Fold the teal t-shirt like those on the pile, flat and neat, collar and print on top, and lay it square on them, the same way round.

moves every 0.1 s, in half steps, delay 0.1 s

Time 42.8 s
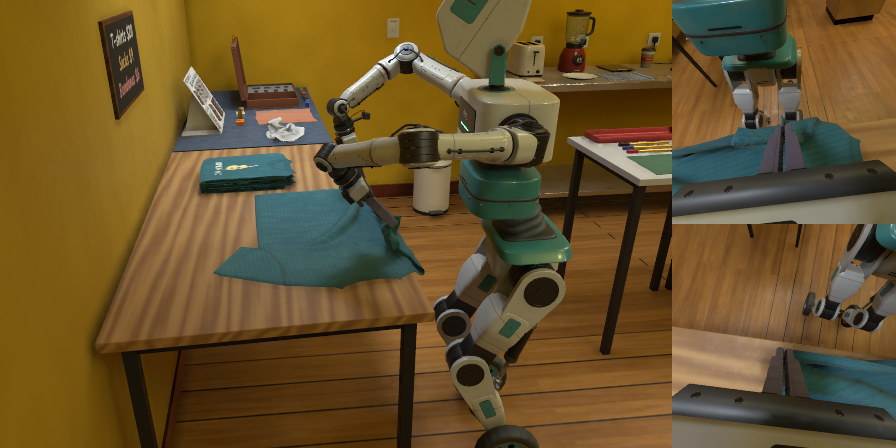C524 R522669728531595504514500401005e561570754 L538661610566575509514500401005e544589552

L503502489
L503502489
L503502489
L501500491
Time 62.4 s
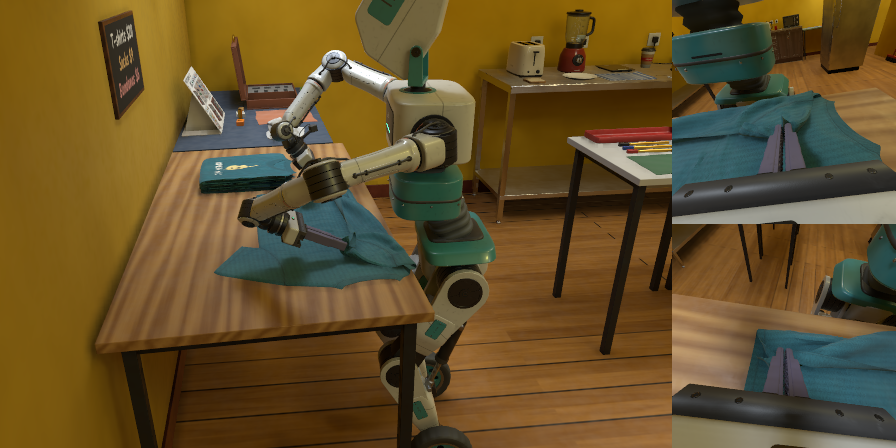C524 R496672713562578508513500401004e500575747 L504671599590542512513500401005e492606547

R482504497499500504500 L484504497
R483502499 L484504497
R485502498501500504500 L485504498501500497500
R487502500e495496491 L487504500
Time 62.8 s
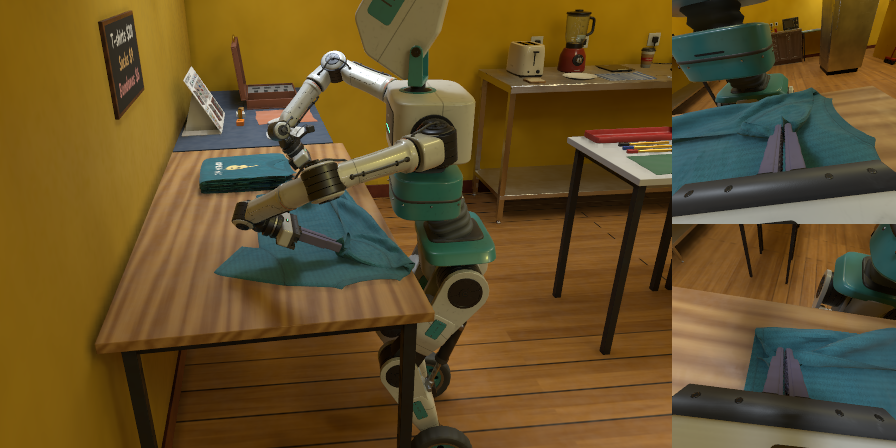C524 R493673713560580508513500401004e499575746 L500672598590542512513500401005e491607550

R492502500499500503500e498492492 L491502499
Re499496498
R498500501
hold
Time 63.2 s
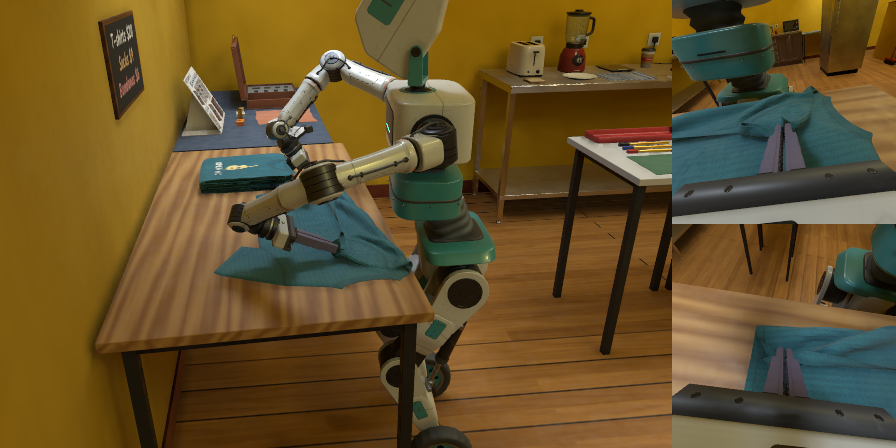C524 R491673712559581507513499401004e498574745 L498672598591540512513500401005e491608552

hold
hold
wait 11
R504496501 L503498501
R506492500 L505492503499500503500
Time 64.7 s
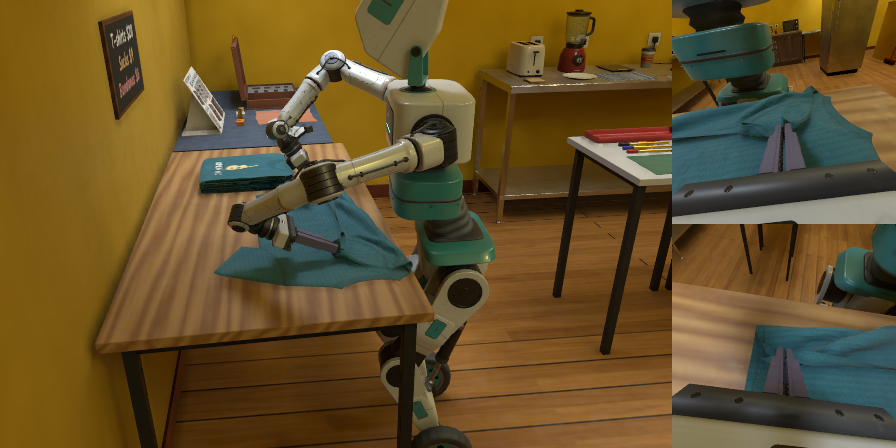C524 R491673712559581507513500401004e498574745 L498672598591540512513500401005e491608552

R511486501501500502500 L509486501499500504500
R517482501 L513482500499500504500
R521476502501500502500 L518478503499500504500
R526474502 L520474504500500506500e509470476
